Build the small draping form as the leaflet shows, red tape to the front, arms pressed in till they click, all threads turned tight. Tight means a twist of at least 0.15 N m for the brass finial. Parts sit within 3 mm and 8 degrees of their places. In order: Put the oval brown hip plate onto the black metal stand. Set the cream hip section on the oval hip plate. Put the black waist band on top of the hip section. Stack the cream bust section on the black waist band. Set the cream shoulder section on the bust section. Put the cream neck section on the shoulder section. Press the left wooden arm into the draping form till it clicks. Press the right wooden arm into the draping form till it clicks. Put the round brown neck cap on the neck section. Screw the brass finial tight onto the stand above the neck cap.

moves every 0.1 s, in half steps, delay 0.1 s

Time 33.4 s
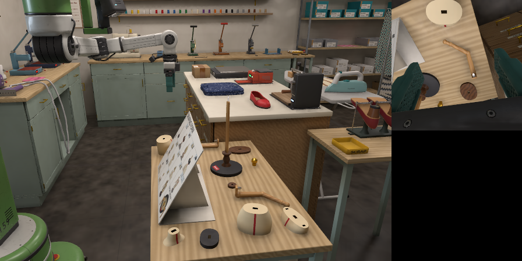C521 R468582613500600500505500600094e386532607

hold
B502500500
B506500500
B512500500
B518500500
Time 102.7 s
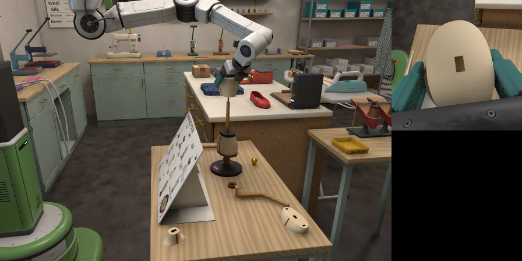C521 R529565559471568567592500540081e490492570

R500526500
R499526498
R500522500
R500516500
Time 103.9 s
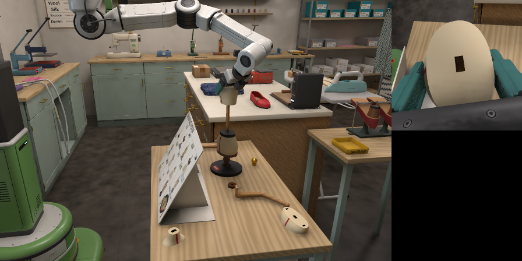C521 R529576559471568567592500540081e491498569

R500572500e504546483
R500584500
R500590500
R498586501
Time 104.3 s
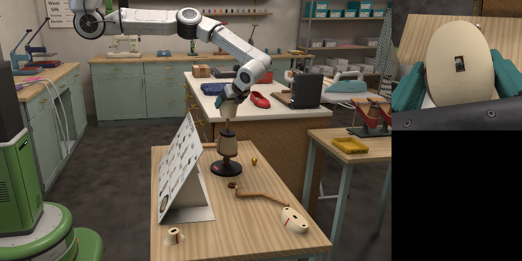C521 R529592559470568567592500540081e492510565

R498570501
R500552500
R501534502
R500520500e498508489
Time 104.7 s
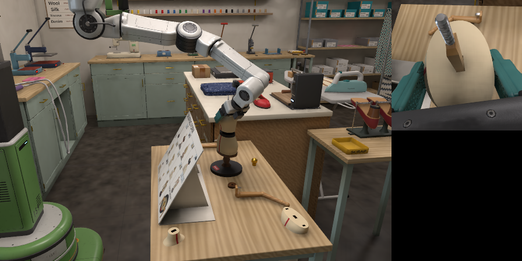C521 R529604559471568567592500540081e491520562

hold
R500502500500500500510
hold
hold
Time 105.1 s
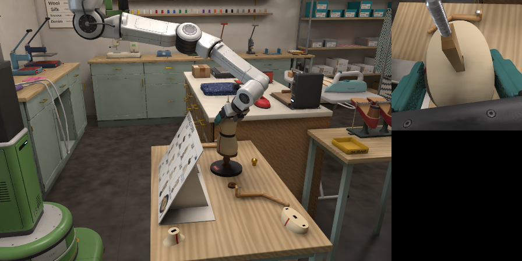C521 R529605559470568567592500540081e491520560

hold
hold
R498500501
hold
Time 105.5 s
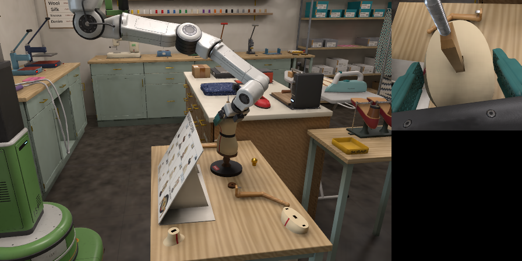C521 R529605560470568567592500540091e491520561

hold
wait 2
R507482484
R513462471
R517448459
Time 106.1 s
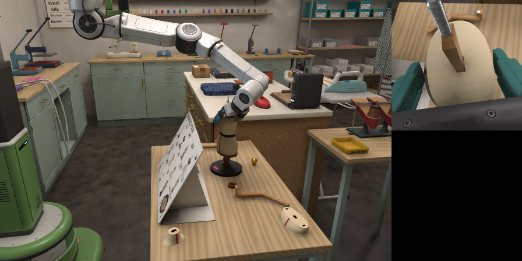C521 R531602556471568567592500540091e491518559

R517446459
R516456464
R511470476
R504484488
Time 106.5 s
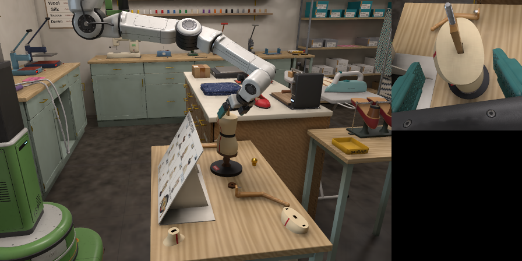C521 R534593549471568567592500540091e492515553

hold
R500498500
hold
hold
hold
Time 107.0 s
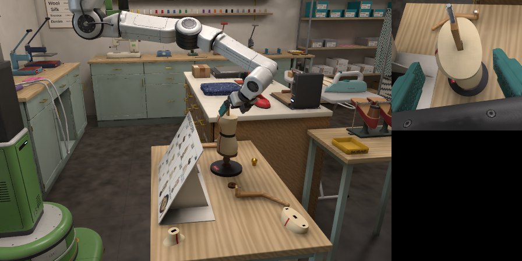C521 R534592549471568567592500540091e492515553

B501498500
B504491500
B509482500
B513473501
B517465501
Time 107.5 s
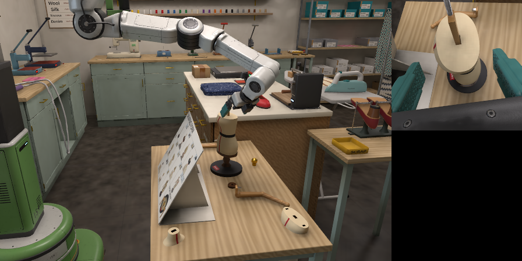C521 R537592544471568567592500540091e496515546

B521457501
B524451500
B526446501
B527443501
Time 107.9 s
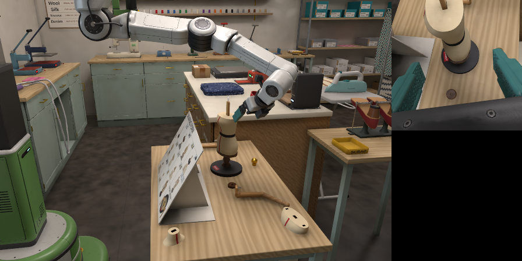C521 R552592523470568567592500540091e509515527

B528441501
B529440501
B528441501
B527444500
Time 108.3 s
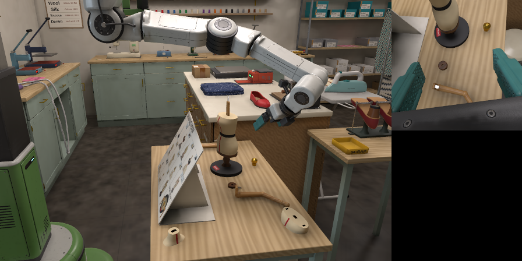C521 R566592502470568567591500541091e525515503

B525449500
B522454501
B519461501
B515468500
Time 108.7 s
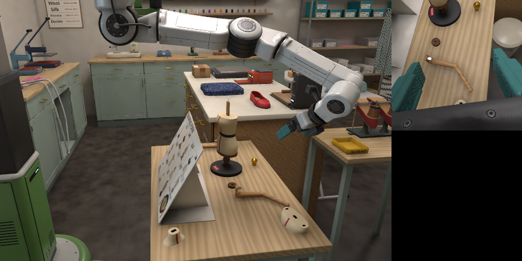C521 R581592481470568567591500541091e538515485

B511477500
B507487500
hold
hold
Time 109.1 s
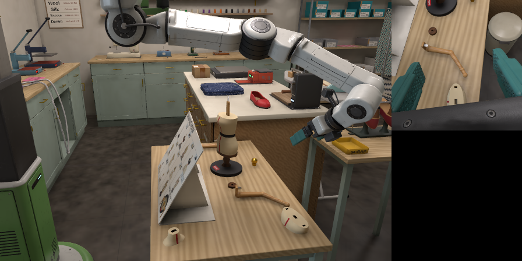C521 R585592475470568567591500541091e543515479

hold
hold
hold
hold
R497524495490502495500
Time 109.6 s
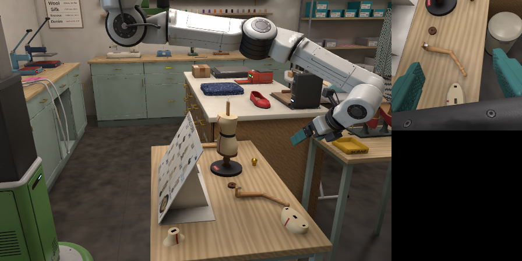C521 R585592475471569566591500540091e543515479

R492554491478502490500
R487582487468504487500
R487598482462504484500e492522568
R484606477456504482500e488528573
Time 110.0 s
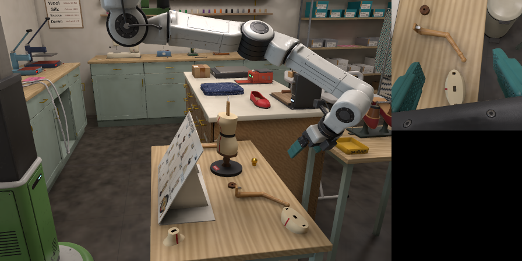C521 R583608472479583551592500538091e542518490

R484606477454504482503e485538575
R483606475454506482500e478548575
R484602477455506483500e474556568
R486592478458504486500
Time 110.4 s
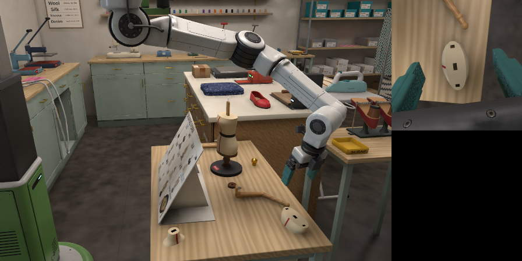C521 R580630467492597522594500535094e537528505

R489580481464504487500
R492560486472504489500
R493540493481502493500
R498518497491500496500
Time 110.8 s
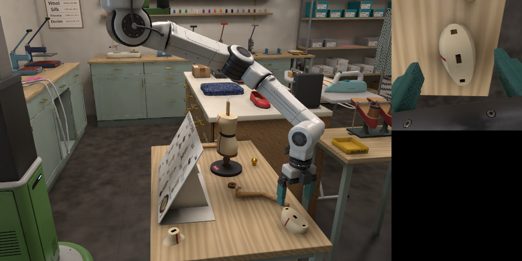C521 R578644464499600501595500533094e531538513

R499506498
hold
hold
R501522494500502500495
R504546488500502500491e498530466
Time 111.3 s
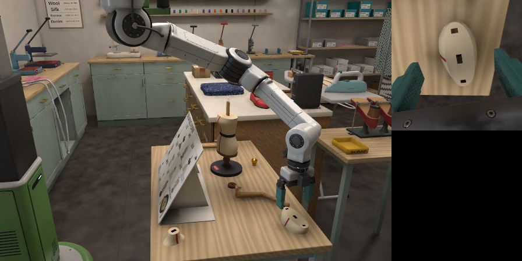C521 R578645464500600500595500532094e531540512

R504560483500502500500
R505560485500502500500
R501552490
R501536497
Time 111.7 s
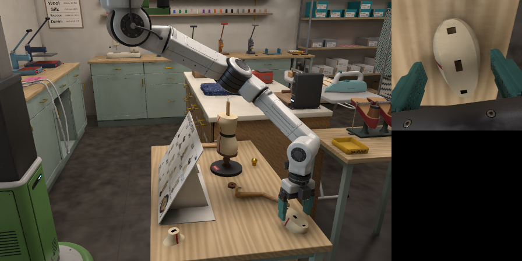C521 R579659461499600500595501531085e529550503

R500516500
R500504500
hold
R500500500500500500460
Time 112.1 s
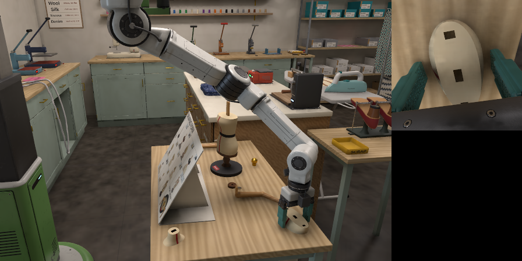C521 R579661461500600500595500531085e528551502

R500500500500500500460
R500498500500500500460
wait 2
R498500501500500500460
R498500501500500500460
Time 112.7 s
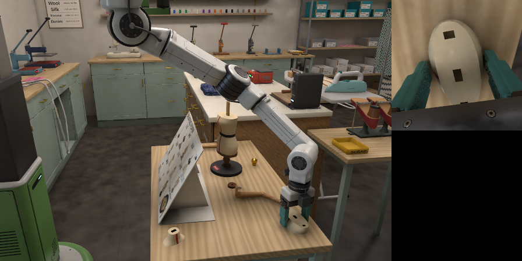C521 R579661461500600500595500531065e528551502

R499500498500500500490
R499500498500500500490
R500500500500500500490
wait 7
R499500498
R501500497
hold
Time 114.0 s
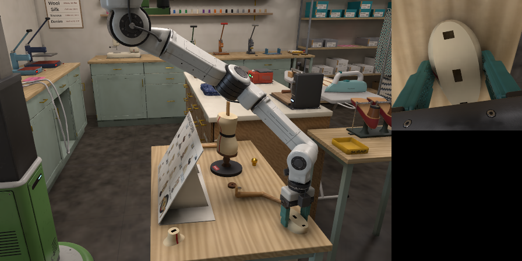C521 R579661461500600500595500531065e528551502

hold
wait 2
Re491512505
Re484524508
Re479528508
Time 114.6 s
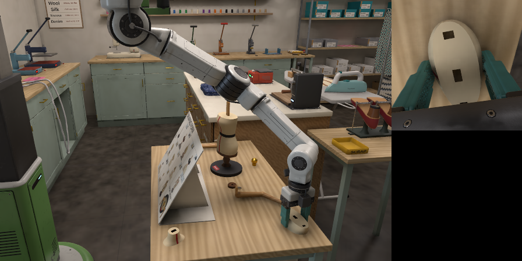C521 R579661460500600500595500531065e527554502

Re480528505
Re479528504
Re478528502
Re477530500
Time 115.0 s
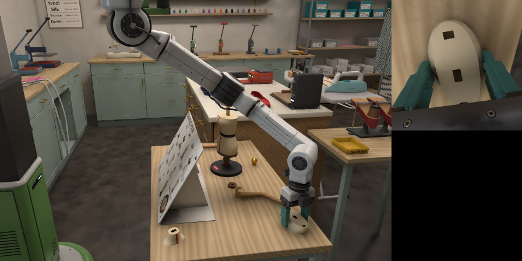C521 R579661461500600500595501531065e522560503

Re478530499
Re477528497
Re481524495
hold
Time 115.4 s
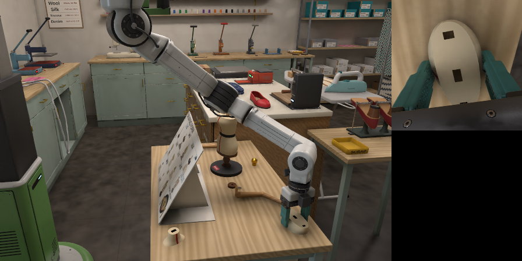C521 R579661461500600500595501531065e518565503

hold
hold
R499474503
R497446507
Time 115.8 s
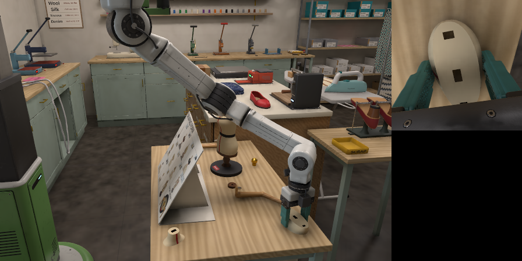C521 R579660461500600500595501531065e517566504

R492426529
R482420551
R478422572500498500500
R475428581
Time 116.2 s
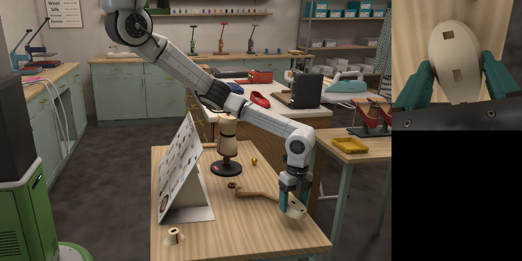C521 R576643470501600500595500531065e512563520

R474432584501496502500e463476581
R472432585e463472577
R471434583e460474572
R471434583501498502500e457474568
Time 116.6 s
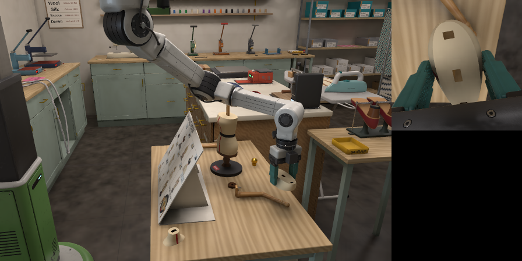C521 R570629488500600500594500533065e504558537

R474432584e457470564
R474432584500498500500e455468560
R474432584498496501500
R472432585
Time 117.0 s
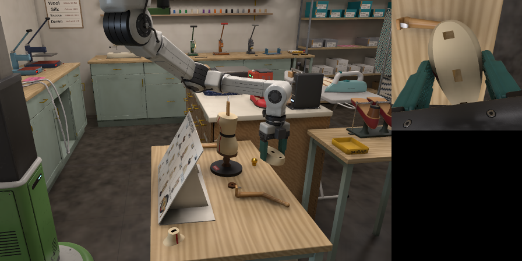C521 R564615506500600500594500535065e494552550

R474432584500498500500
R473434582501498502500
R473434582501498502500
R473432582500498500500e457458541
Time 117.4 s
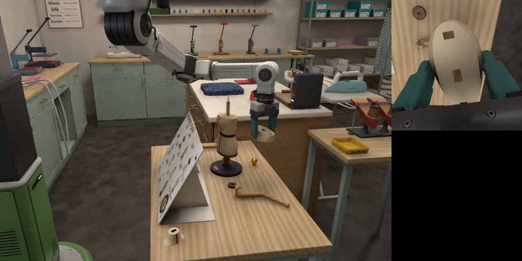C521 R559600524500600500593500536065e484545559

R473432582500496500500e456456539
R473432582e459458532
R473434582e459456530
R475434581500498500500
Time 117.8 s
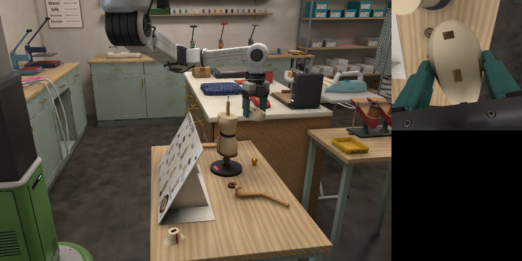C521 R553586542500600500592500538065e474535567

R476440576
R480446566500498500500
R485460549501498502500
R489472532
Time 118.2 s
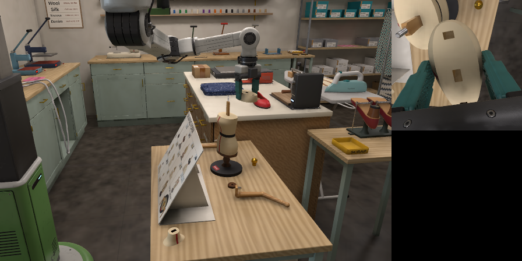C521 R549575555500600499592500539065e468529570

R493486516
hold
hold
hold
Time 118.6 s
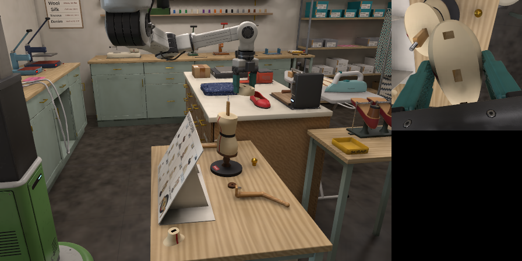C521 R548573558499600500592501540065e467527571

R478502499e472490508
R453504500e447480514
R434504500499498498500e436486511
R433504499e435504505
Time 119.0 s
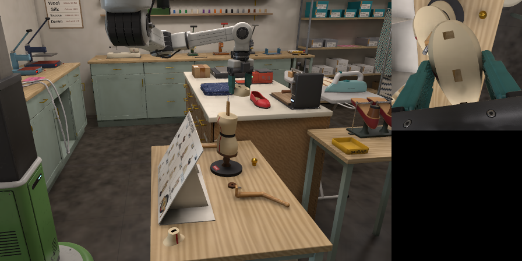C521 R537574558500600500592500540065e459525573

R448508499e449510501
R467512499e468510498
R486518499
R496524500
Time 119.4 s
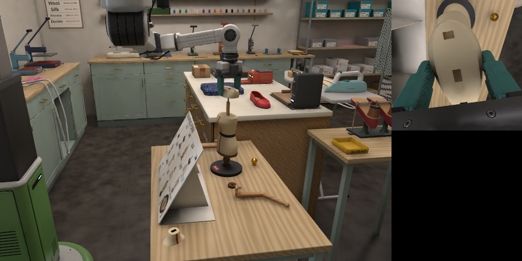C521 R531577558500600500592500540065e450527573

R500528500
R500526500
R500522500
R500516500
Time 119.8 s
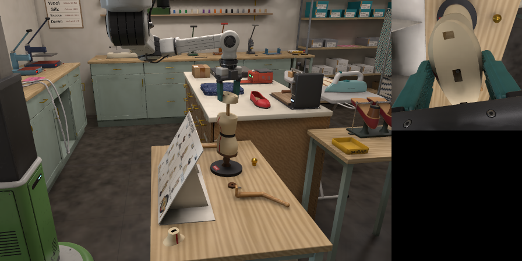C521 R531582558500600500592500540065e450530572

R500508500
hold
hold
hold
R499524498
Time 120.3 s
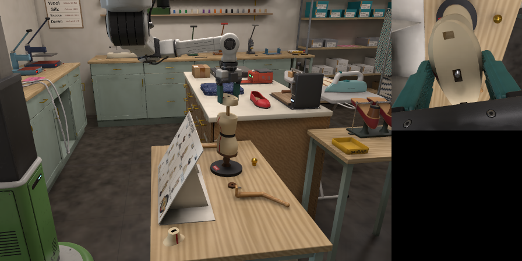C521 R531583558500600500592500540065e450531572

R500548500
R500556500
R500550500
R499538498
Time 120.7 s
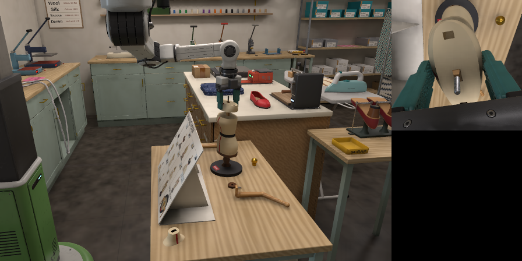C521 R531594558500600500592500540065e449537570

R500524500
hold
R500502500500500500520
hold
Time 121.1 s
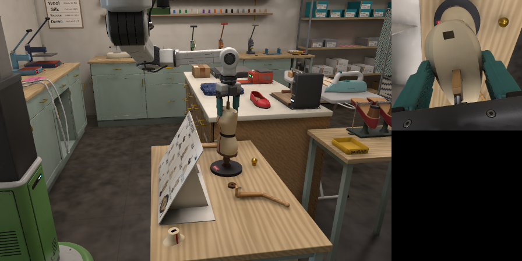C521 R531597558500600499592500540065e449539569

hold
hold
hold
hold
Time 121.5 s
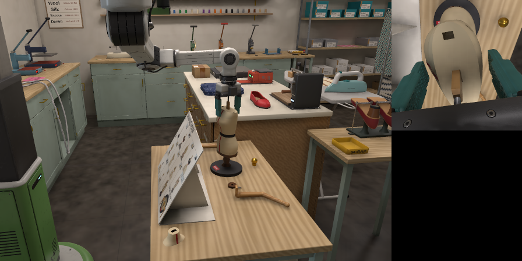C521 R531597558500600500592500540085e449539569

hold
hold
R499472498
R499448491e505470511
R500442462504500502500
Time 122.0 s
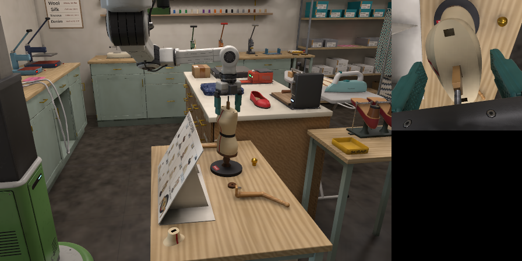C521 R531590557500600500591500540085e450536570

R503452428507500503497
R501468403507498503500
R501484394507498503500e556490499
R501492391508500505500e572466503
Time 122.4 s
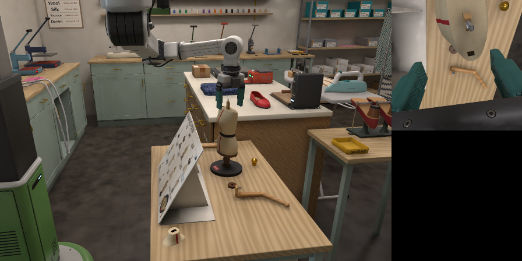C521 R532584536498600506591500541083e458533571

R501494391508500505500e584456500
R500492390508498505500e595460491
R500492390508498505497e605464480
R501492391508498505500e614464468
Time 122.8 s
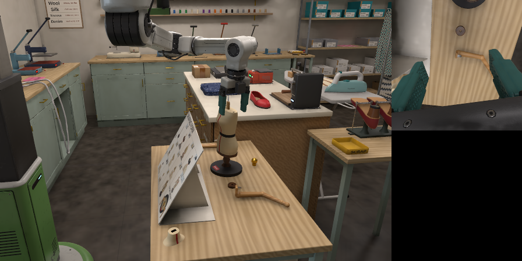C521 R532583515495599512591500542079e479524569

R501492391507498503500e615468458
R501492391507498503500e615478443
R500492390508498505500e618472432
R501492391508498505500e616474417
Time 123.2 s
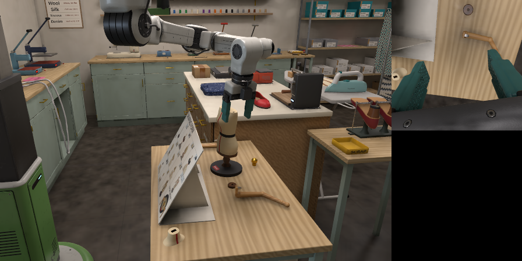C521 R532581492492598517590500543079e504517557

R499494391508500505497e606488409
R492502392508500505500e598486403
R483512396508498505500e586492396
R469530407509498504500e569514402
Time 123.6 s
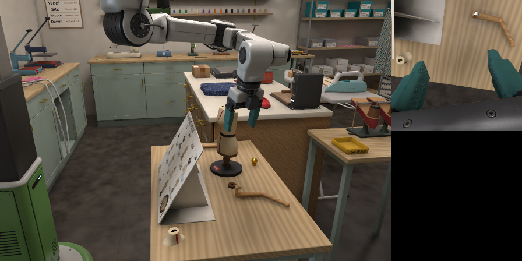C521 R530583466488596524590500544076e525515536

R454548418509498504500
R441562438508498505500
R432570455508498505500
R429576468508498505500
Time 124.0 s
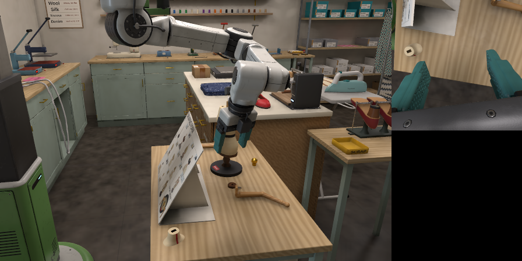C521 R519595455485594530589500545076e533525518

R428580474508500505500
R427580477508500505500e498562447
R427578477508498505500e494560445
R427578477507498503500
